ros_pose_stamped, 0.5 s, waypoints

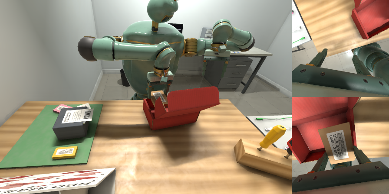R 441 -9 119, -1 -1 -100, 18 -98 0, 75. L 370 294 201, 21 5 -98, -55 -82 -16, 80. Base. Camera 969 -140 498, -80 11 -59, 10 99 5
right_pose: {position: {x: 0.4405, y: -0.0090, z: 0.1192}, orientation: {x: 0.996, y: 0.092, z: -0.007, w: 0.003}}
right_gripper: {position: 0.0755}
left_pose: {position: {x: 0.3704, y: 0.2936, z: 0.2011}, orientation: {x: -0.950, y: 0.292, z: -0.091, w: 0.056}}
left_gripper: {position: 0.0800}
base: {forward: 0.0000, left: 0.0000, turn_left: 0.000}

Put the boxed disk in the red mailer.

right_pose: {position: {x: 0.4346, y: 0.0995, z: 0.1070}, orientation: {x: 0.996, y: 0.092, z: -0.004, w: -0.003}}
right_gripper: {position: 0.0610}
left_pose: {position: {x: 0.3703, y: 0.2935, z: 0.2011}, orientation: {x: -0.950, y: 0.292, z: -0.092, w: 0.055}}
base: {forward: 0.0001, left: 0.0000, turn_left: 0.000}
